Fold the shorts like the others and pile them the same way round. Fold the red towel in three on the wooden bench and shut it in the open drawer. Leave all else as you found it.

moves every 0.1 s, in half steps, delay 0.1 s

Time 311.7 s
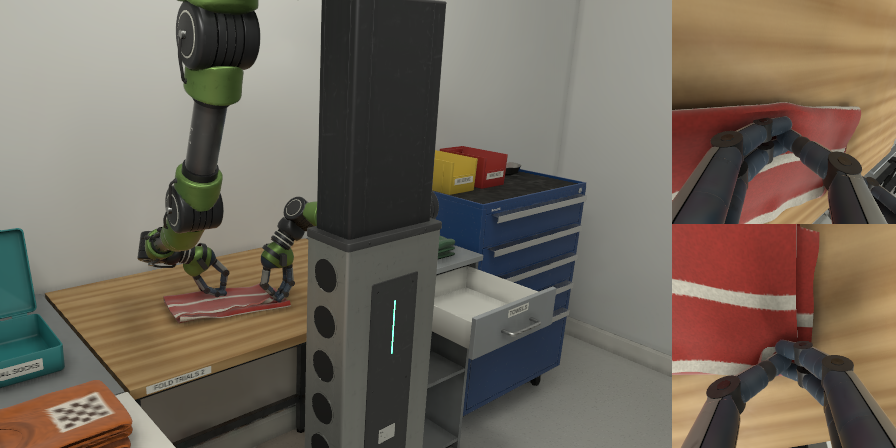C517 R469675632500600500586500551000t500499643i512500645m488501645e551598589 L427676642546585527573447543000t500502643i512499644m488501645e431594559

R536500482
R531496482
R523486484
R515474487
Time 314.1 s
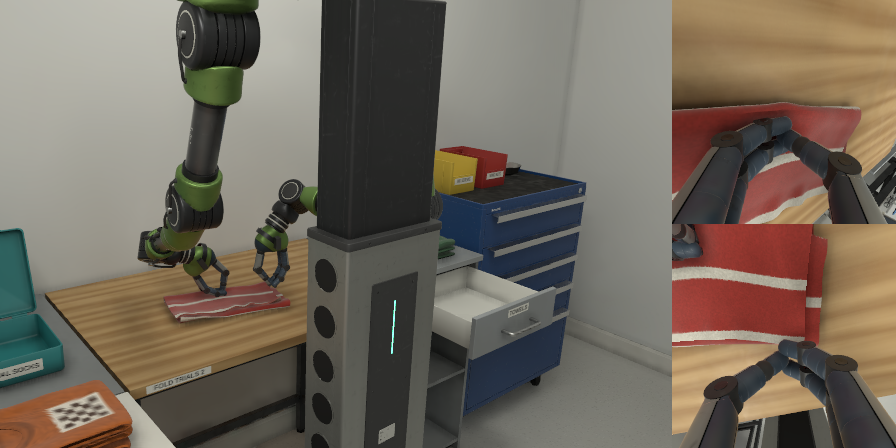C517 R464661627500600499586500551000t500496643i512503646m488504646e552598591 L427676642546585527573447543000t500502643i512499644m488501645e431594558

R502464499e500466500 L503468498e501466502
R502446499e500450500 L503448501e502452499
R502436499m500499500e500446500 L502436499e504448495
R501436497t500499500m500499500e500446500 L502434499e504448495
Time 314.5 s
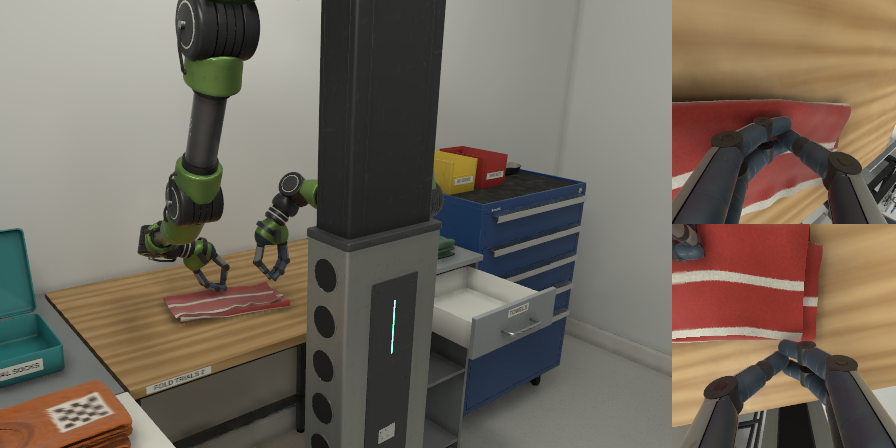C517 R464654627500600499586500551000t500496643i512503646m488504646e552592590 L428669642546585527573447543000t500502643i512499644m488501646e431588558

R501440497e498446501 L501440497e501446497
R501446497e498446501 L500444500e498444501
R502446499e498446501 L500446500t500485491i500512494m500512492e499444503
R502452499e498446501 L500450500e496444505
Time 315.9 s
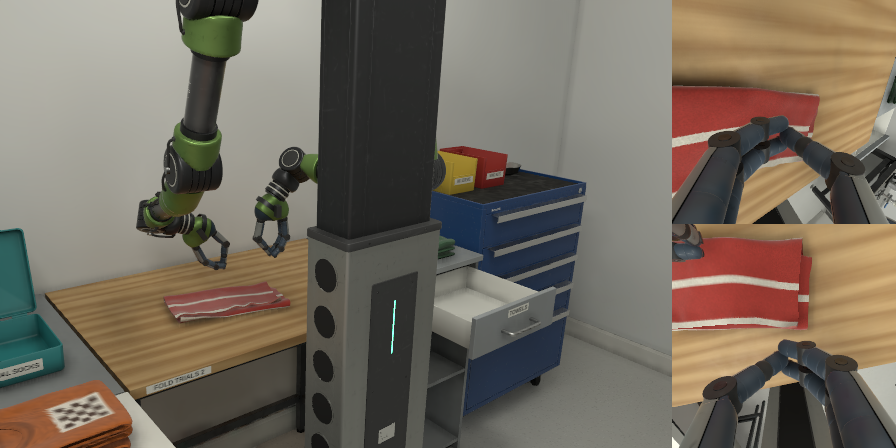C517 R464640627500600499586500551000t500495643i512503646m488504646e552577590 L428655642546585527573447543000t500505643i512495646m488497646e431573559

R504504502503482501500t500472502i500528501m500526501 L489498481502520515500t500534501i500472501m500472501
R505504504503480501500t500473500i500527499m500527500 L487498477501524518500m500472499
R506506506504478500500t500484499i500518498 L488498475502526520500t500515499i500484498
R506508506504476500500i500510499 L487498473503528521500
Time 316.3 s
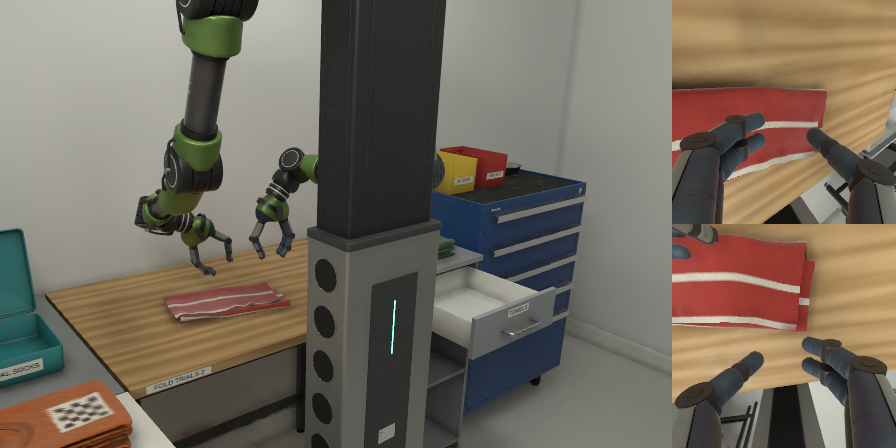C517 R465641628500600501581500559052t500464646i512533647m488532647e551578591 L426655639541588523581453534053t500538645i512468648m488467647e431573558

R504510507505474502500 L487498473501528522500
R504510507505472502500i500501500 L484498472502530524500
R502510508505472502500t500501500 L486498471502532524500t500499500m500501500
R502510508504472500500 L485498469503534526500m500501500
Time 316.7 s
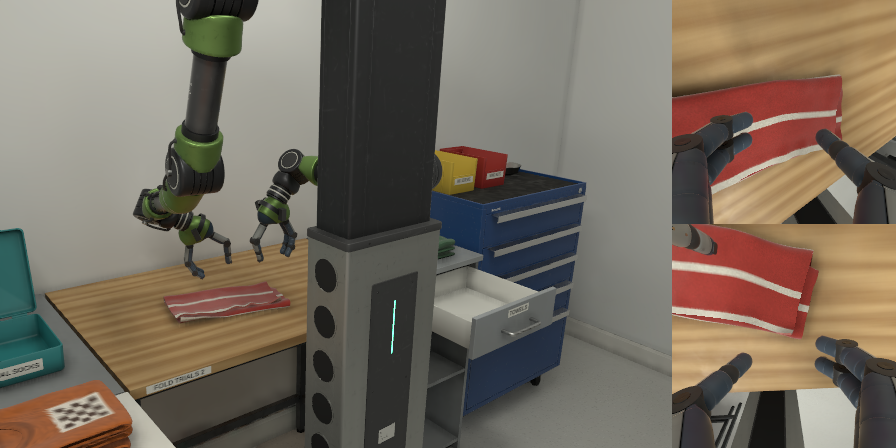C517 R465643629499600504571498570063t500459645i512539647m488539647e549578591 L423655635533593518591463520063t500541645i512461646m488460647e433574556

R501512506504470500500 L485498469503534526500
R501514506505470502500 L485498469501536527500
R501514506505468502500 L485498469501536527500
R498516505505468502500 L487500468502538529500
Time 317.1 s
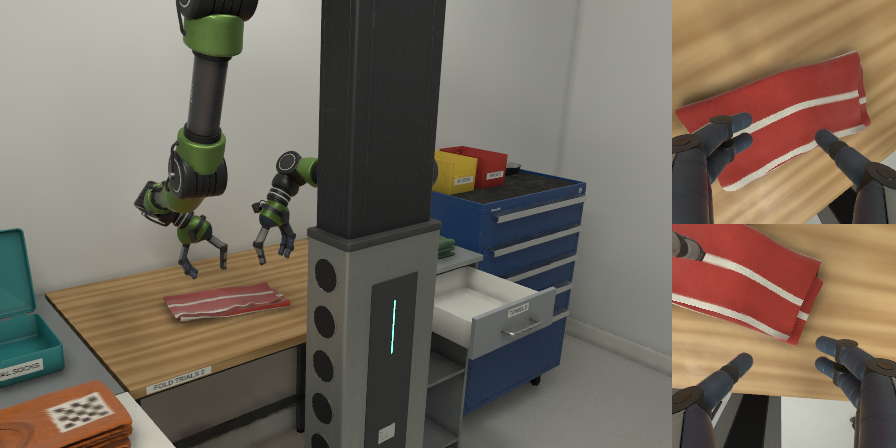C517 R465645631497600506558496581062t500460645i512539647m488539647e547578593 L420655630523596514597477501062t500540645i512461646m488461647e435575554

R497514506504464500500 L487502468502540524500
R496516505503460498500 L486502467503542521500
R494516506502458496500 L484502468501544518500
R492516507502456496500 L482502464500544516500
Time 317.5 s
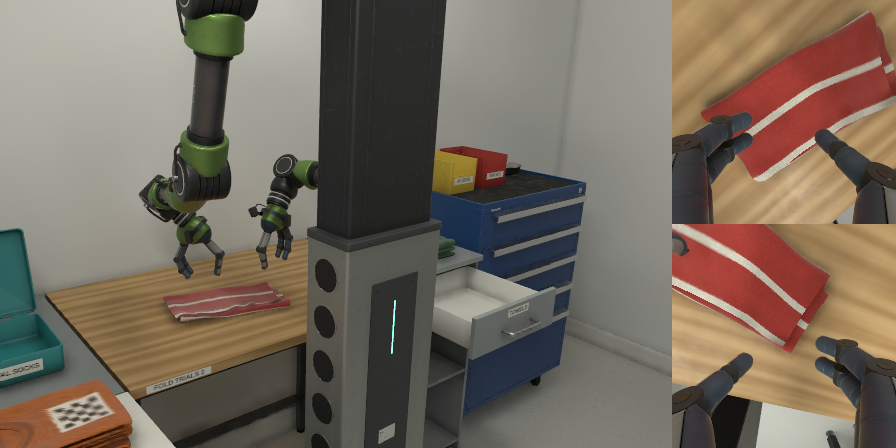C517 R465648632496600508541494591062t500460645i512539647m488539647e544579595 L418656625512599512597491479062t500540645i512461646m488461647e437576552

R492516507502456496500 L482502464499544514500
R491516508502454496500 L482504464499544514500
R493518508502456496500 L483506466499544514500
R491520508502456496500 L484506468499544514500
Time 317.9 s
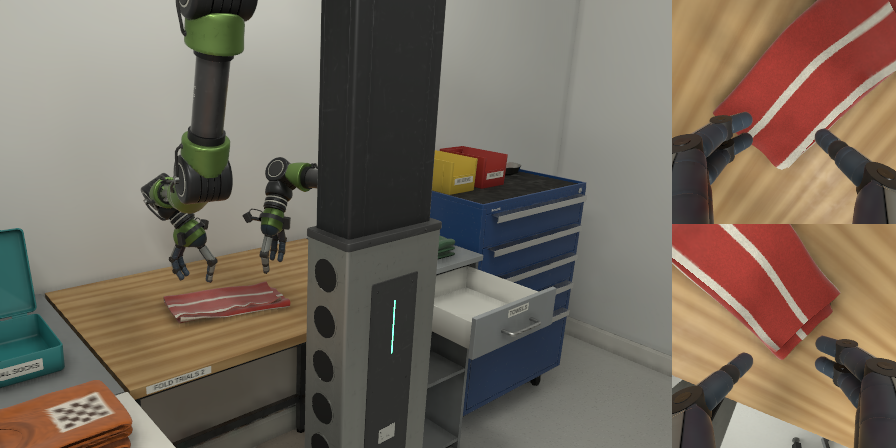C517 R463651633496600509516492598062t500460645i512539647m488539647e538580599 L414657619507599510589499455062t500540645i512461646m488461647e438576551

R492522507502458496500 L488508470499542514500
R492522507502458496500 L489510472501542513500
R494522506502460496500 L491510475501540513500
R494524506503462498500 L494510481501540513500
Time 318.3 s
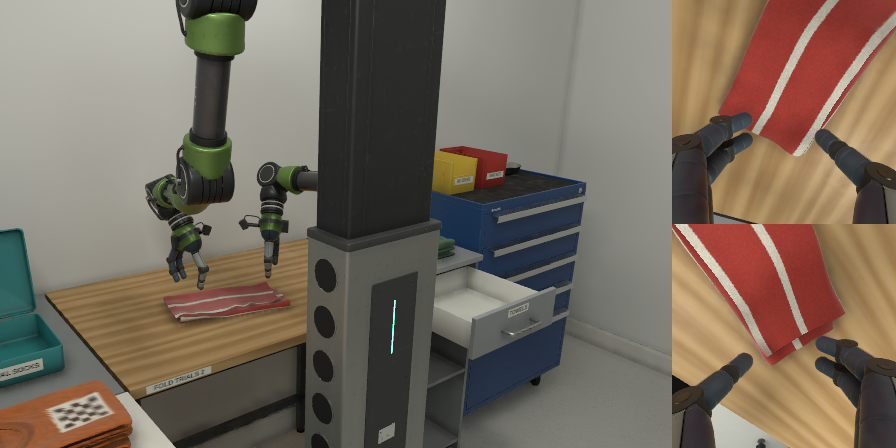C517 R462654635496600509492491599062t500460645i512539647m488539647e533580602 L412658615501600509576505435062t500540645i512461646m488461647e440577549

R494526506503462498500 L497510486500538512500
R494526506502464496500 L499514489499536510500
R497530506497466495500 L501518493495532507500
R498534505492470493500 L500524496490530503500
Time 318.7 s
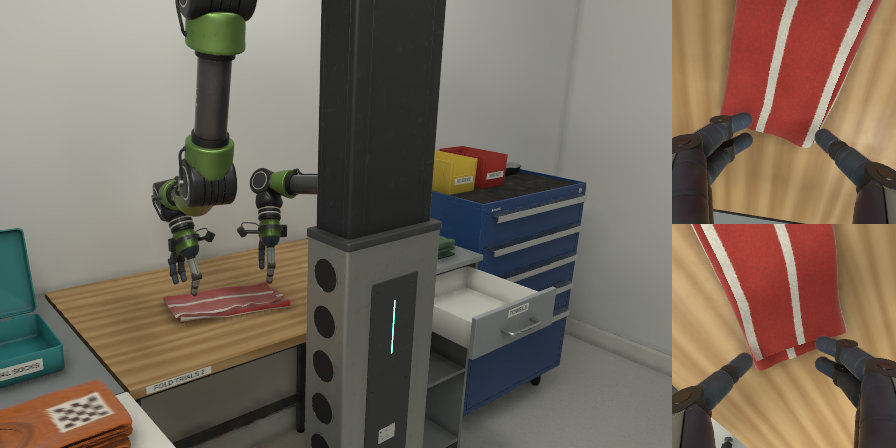C517 R460659636495599509471490595062t500460645i512539647m488539647e529579605 L411660612497600509560509420062t500540645i512461646m488461647e441577549

R498540505489474493500 L499530498487526498500
R498542504489476493500 L501534497486524496500
R499530503 L501526497491516496500
R500516500
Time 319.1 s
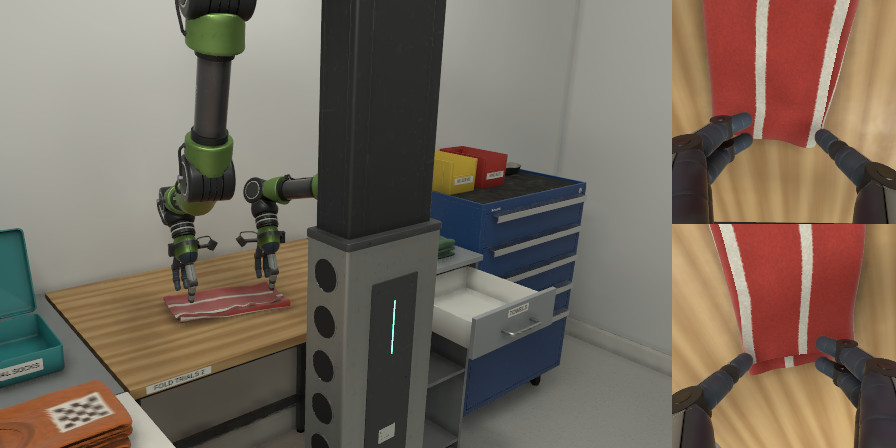C517 R460665637498600503457496590062t500460645i512539647m488539647e522578609 L411665612499600503547503412062t500540645i512461646m488461647e438575555

R502504499499496498500
hold
hold
L502500499
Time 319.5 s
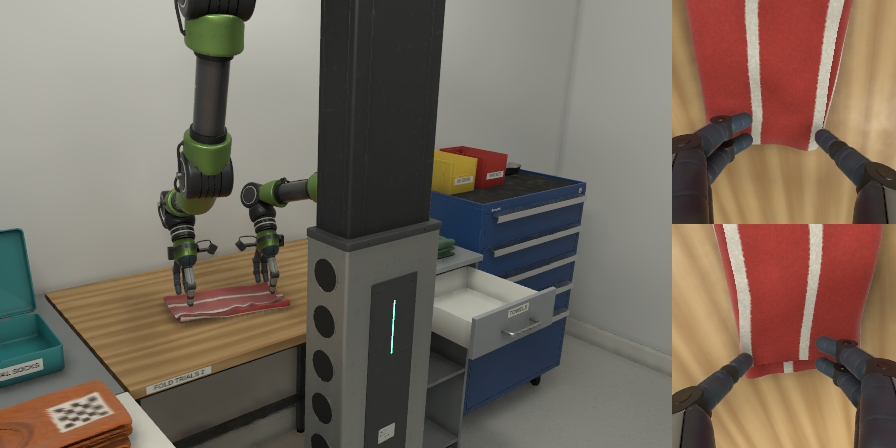C517 R460667637499600502455498589062t500460645i512539647m488539647e521578610 L411666612499600502545502411062t500540645i512461646m488461647e438575556

hold
hold
R502506499 L502506499
R501512497 L502512499
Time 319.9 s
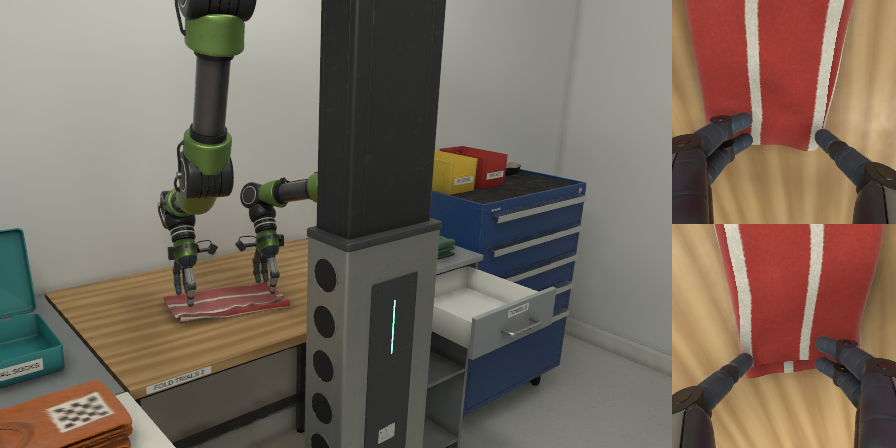C517 R460667637500600502454498589062t500460645i512539647m488539647e521578610 L411667612499600502545502411062t500540645i512461646m488461647e438575556

R502518496 L502518499
R501522497498502501500 L502522499500502500500
R502524499 L500524500
R502526499 L500524500
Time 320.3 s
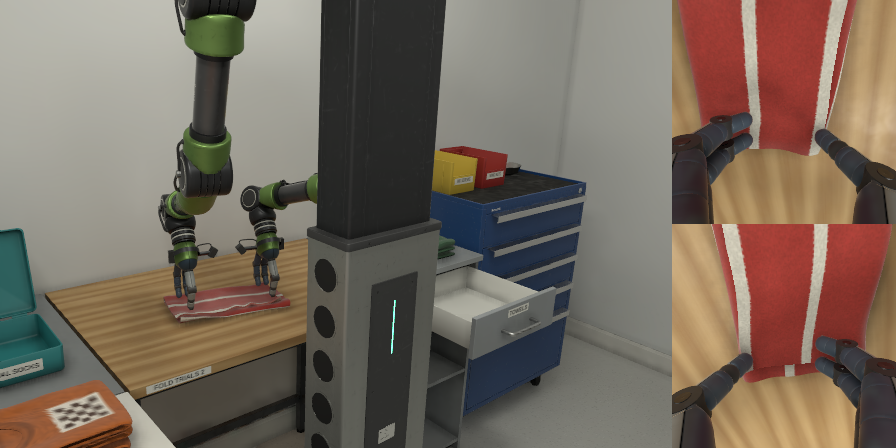C517 R460670637499600502455498589062t500460645i512539647m488539647e519578611 L411670612499600502545502411062t500540645i512461646m488461647e437574558

R502524496 L500524500
R502520496 L502520499
R502512496 L502514499
hold
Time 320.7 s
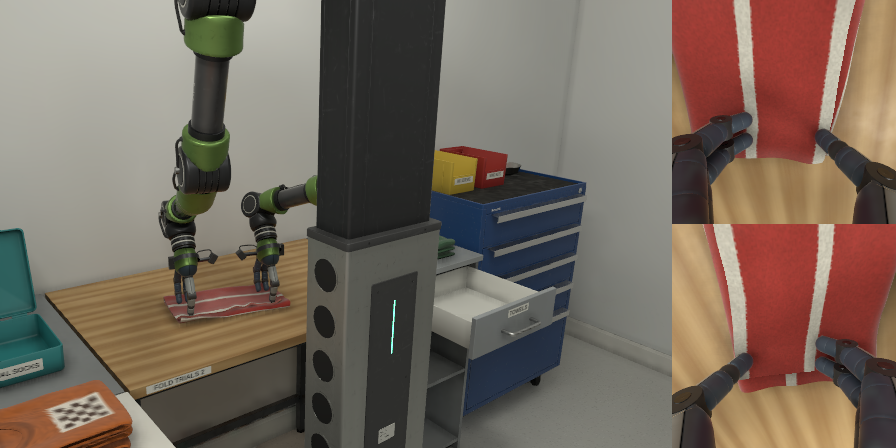C517 R460674637499600501455499589062t500460645i512539647m488539647e518578612 L411674612499600501545501411062t500540645i512461646m488461647e436573561

R502502499
hold
Lt500500501
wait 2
R501502497t500500501i500499500 L502502499
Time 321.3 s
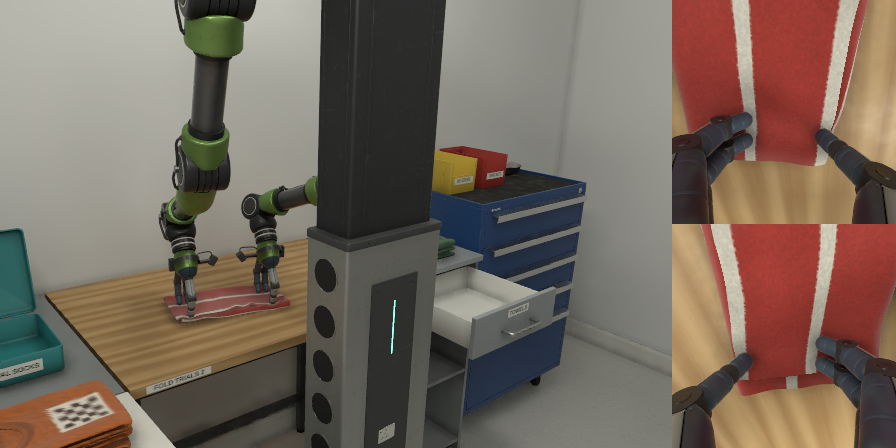C517 R460674637499600501455499589062t500460645i512539647m488539647e518578612 L411674612499600502545502411062t500540646i512461646m488461647e436573561

R501504497
Rm500500499 L502504499
hold
R502502499 Li500501501
Rt500499500 L502502499t500500499
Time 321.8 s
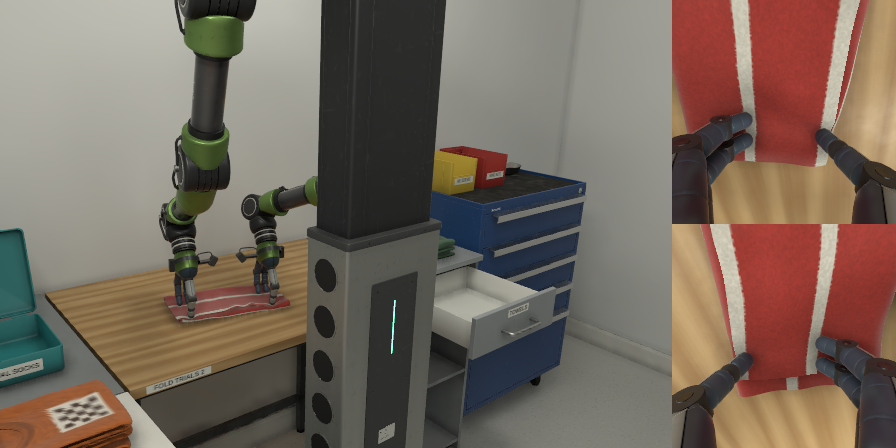C517 R460675636499600501455499589062t500460646i512539647m488539646e518577612 L411675612499600501545502411062t500540646i512461647m488461647e435572562

R500504500 L502504499
hold
Rm500500501 Lm500499500
Rt500500499m500500501
R502504499
L501504497
Lt500499501i500500499
hold
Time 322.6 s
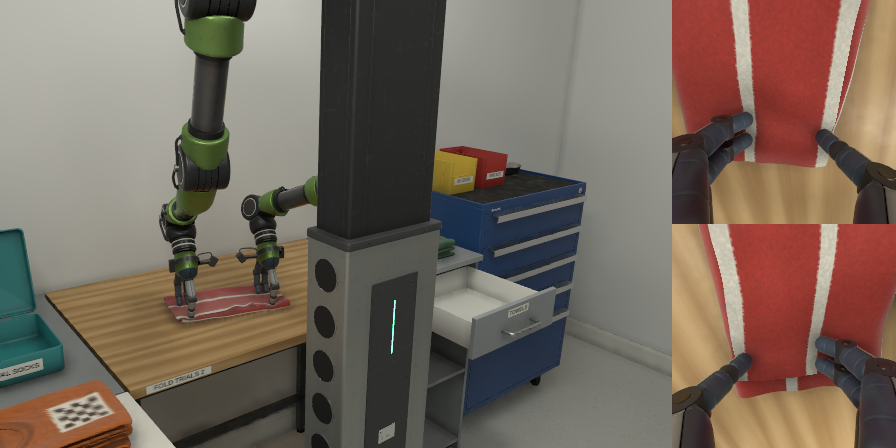C517 R460675637499600501455498589063t500459645i512539647m488539647e517577612 L411675612499600502545502411062t500540646i512461646m488461647e435572562

hold
R501504497t500505500i500495500m500495500 Lt500495500i500505500m500505500
hold
Ri500495500m500495500 Lt500495500
Rt500505501i500495500m500495500 L502504499t500495500i500505500m500505500
R503504498i500495500m500495500 Lt500495500i500505500m500505500
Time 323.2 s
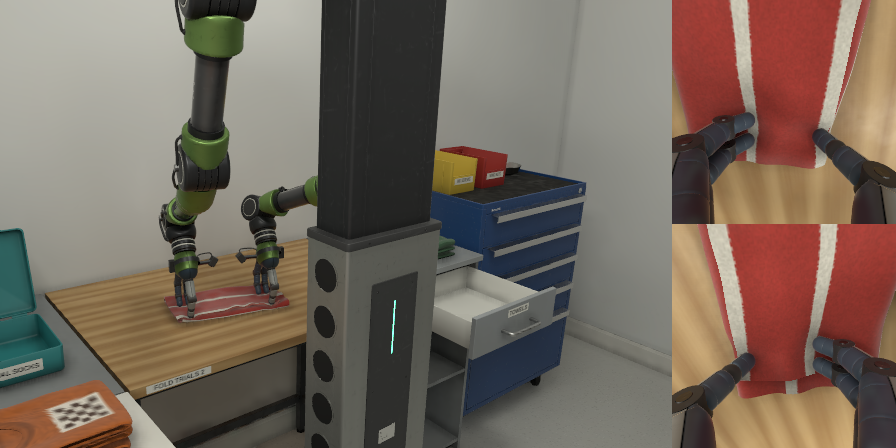C517 R460675637499600501455498589056t500463645i512536647m488536647e517577612 L411675612499600502545502411056t500537646i512464646m488464646e435572562

R503506498t500505500i500495500m500495500 Lt500495500i500505500m500505500
Rt500505500i500495500m500495500 Lt500495500i500505500m500505500
R503504498t500505500i500495500m500495500 Lt500495500i500505500m500505500
Rt500505500i500495500m500495500 Lt500495500i500505500m500505500
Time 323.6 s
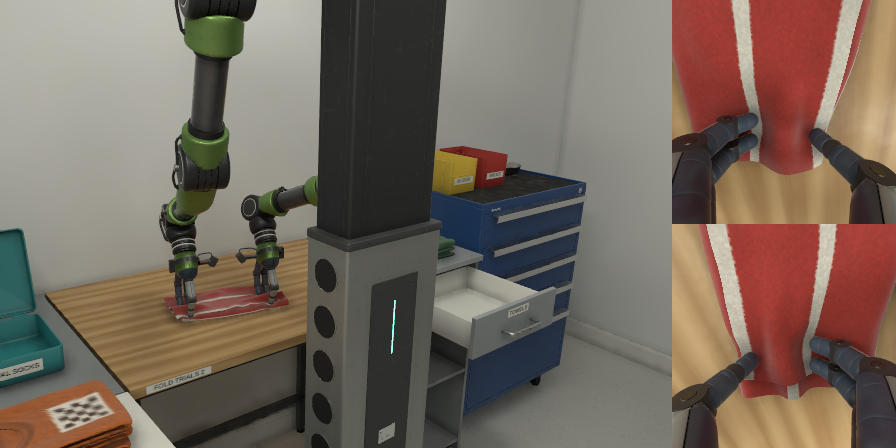C517 R460675637499600501455498589048t500467645i512532647m488532647e517577612 L411675612499600502545502411048t500532646i512467646m488467647e435572562

Rt500505500i500495500m500495500 Lt500495500i500505500m500505500
R503506498t500505500i500495500m500495500 L501504497t500495500i500505500m500505500
Rt500505500i500495500m500495500 Lt500495500i500505500m500505500
Rt500505500i500495500m500495500 Lt500495500i500505500m500505500
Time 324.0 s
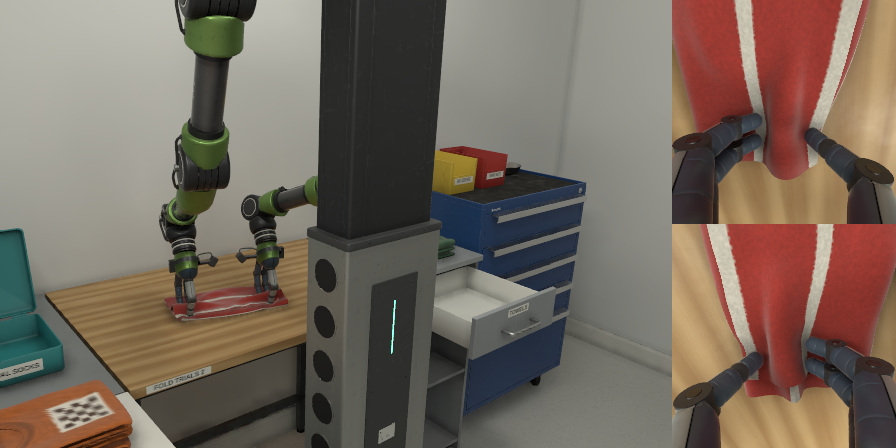C517 R460675637499600501455498589040t500472646i512529647m488528647e517577612 L411675613499600502545502411040t500528646i512471647m488471647e435572562

Rt500505500i500495500m500495500 Lt500494500i500505500m500505500
R502504496t500505500i500495500m500495500 Lt500494500i500505500m500505500
Rt500505500i500494500m500495500 Lt500494500i500505500m500505500
Rt500505500m500495500 Lt500494500i500505500m500505500
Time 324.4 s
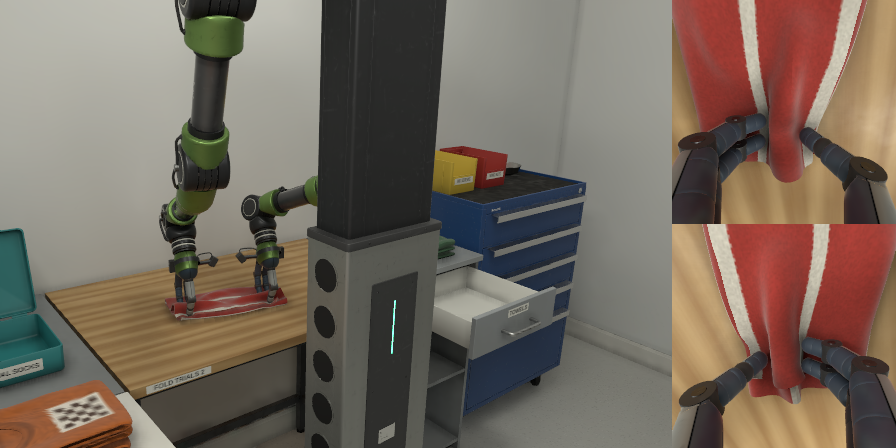C517 R460675637499600501455498589031t500476646i512525647m488524647e517577612 L411675612499600502545502411031t500523646i512475647m488475647e435572562

R503506498t500506500i500494500m500495500 Lt500494500i500505500m500505500
Rt500506500i500494500m500495500 Lt500494500i500506500m500505500
Rt500506500i500494500m500495500 L501504497t500499500m500506500
R503504498t500501499i500493499m500494500 Lt500500499i500506499
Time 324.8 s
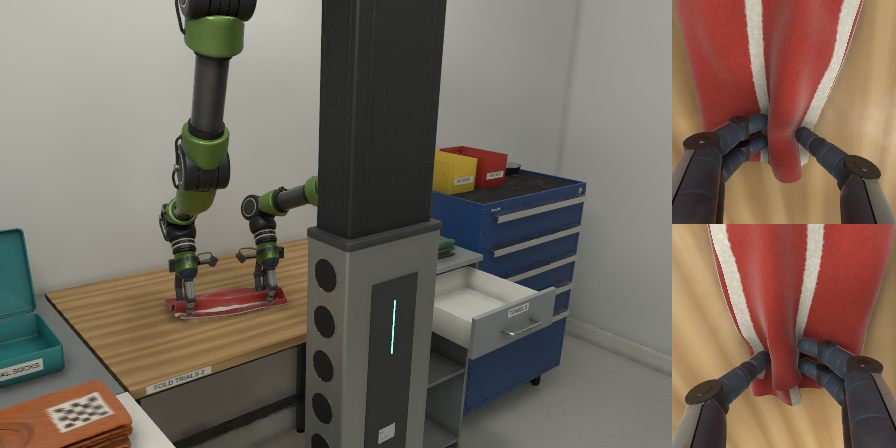C517 R460675637499600501455498589024t500480646i512521648m488520647e517577612 L411675613499600502545502411024t500519647i512478647m488478647e435572562

Ri500493499 L501504497i500507499m500506499
Ri500493499m500494499 Lm500507499
Ri500493499m500494499 Li500506500
Rt500501500m500494500 Li500506500m500506500
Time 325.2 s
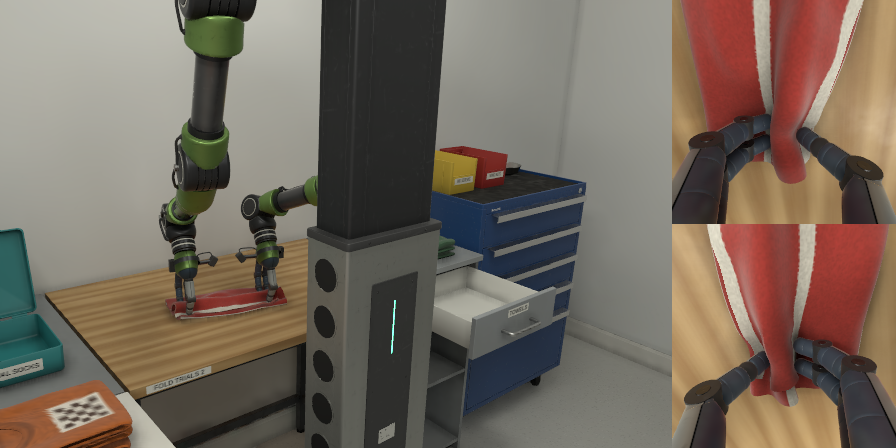C517 R460675637499600501455498589021t500479646i512517647m488516647e517577612 L411675613499600502545502411022t500521646i512482647m488483647e435572562

R504506495t500501500i500494500 Lt500499500i500506500m500506500
Ri500494500m500494500 Li500507499
Ri500493499m500493499 Li500502499m500507499
Rt500505499i500494498m500495498 Lm500507499
Rt500515495i500488495m500489495 Lm500504499
R504504495t500523490i500482492m500483492 Lt500490497i500509498m500508497
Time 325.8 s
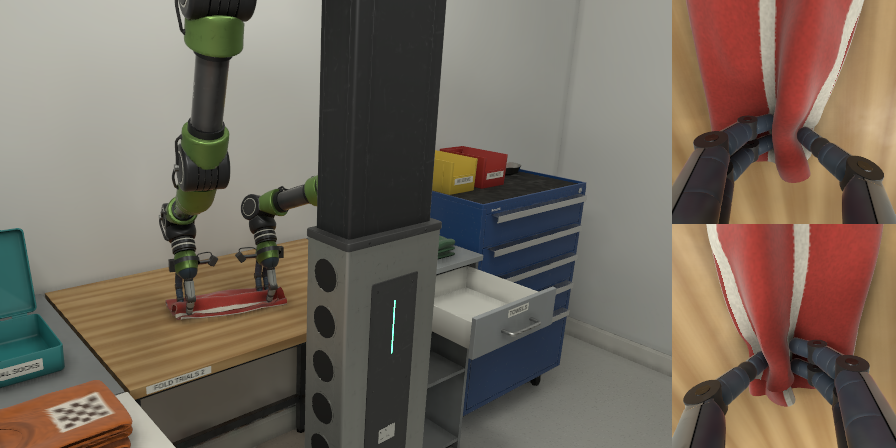C517 R460675637499600502455498589017t500478646i512513647m488512647e517577612 L411675613499600502545502411020t500522646i512484647m488486648e435572562

Rt500524489i500481491m500481491 Lt500482493i500516495m500514494
R503504498m500482492 Lt500475489i500520492m500519491
R503506498 Lm500518492
hold
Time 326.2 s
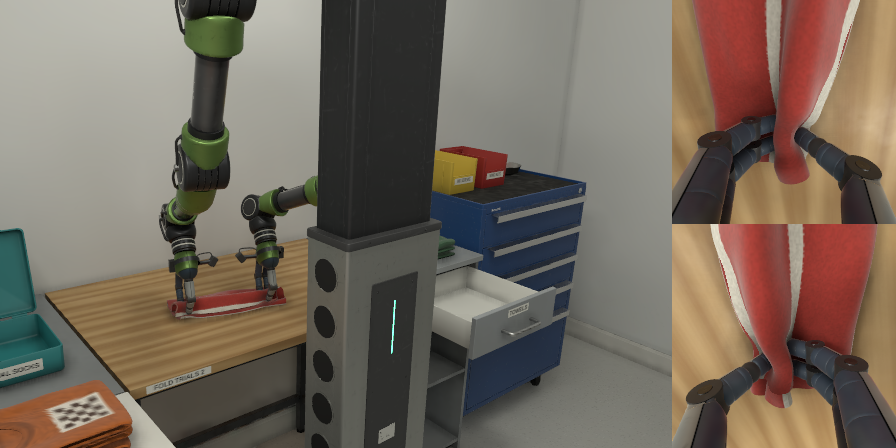C517 R460675637499600501455498589011t500483644i512510646m488510646e517577612 L411675613499600502545502411011t500518644i512489646m488490646e435572562

hold
L501504497
hold
hold
hold
Rm500483493 L501506497
R503506498
L501504497
hold
hold
Ri500484493
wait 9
L501506497
hold
L501504497
hold
hold
hold
